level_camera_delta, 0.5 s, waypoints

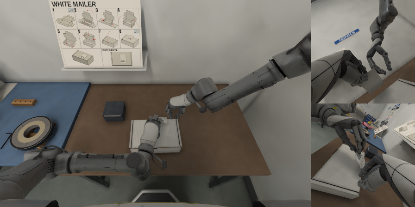R 98 613 396, -2 100 -6, -99 -1 16, 10, tips 16 37 134, 25 64 135, 6 64 135, -12 65 131. L 13 580 344, 19 58 79, -13 82 -56, 0, tips 17 -43 134, 24 -55 135, 6 -53 133, -11 -48 129. Base. Head 0 52. Camera 759, 0 79 62, 100 0 0

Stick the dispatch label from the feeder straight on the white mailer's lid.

R500500500500500500499t500500500i500500500m500500500 L499509473500479496500t495475489i499509496m499513492 B500500500 E500500
